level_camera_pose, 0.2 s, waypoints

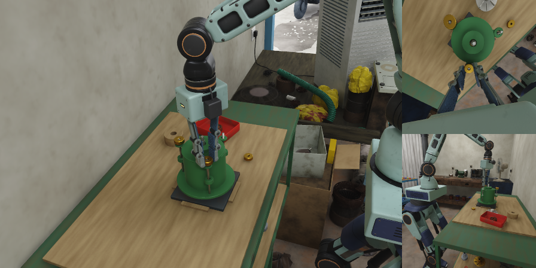R -22 506 641, 0 100 0, 84 0 54, 24. Base. Camera 683, -4 57 82, 100 7 0
R494626410500600500584500554024 B500500500

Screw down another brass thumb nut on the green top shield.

R494627410500600500600500504013
